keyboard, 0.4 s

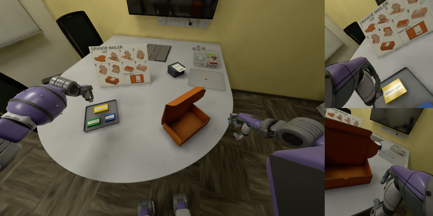R 329 470 238, -24 97 0, 0 0 100, 29, tips 16 17 107, 16 77 107, 6 43 74, -10 40 66. L -428 493 449, 1 100 0, 36 0 -93, 0, tips 18 -41 104, 19 -51 106, 7 -44 64, -10 -43 57. Base. Head -6 52. Camera 1361, 0 79 62, 100 0 0

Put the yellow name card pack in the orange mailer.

L> thumb -1 10 5 index -2 -10 6 middle 0 0 2 B 2 14 -1.1
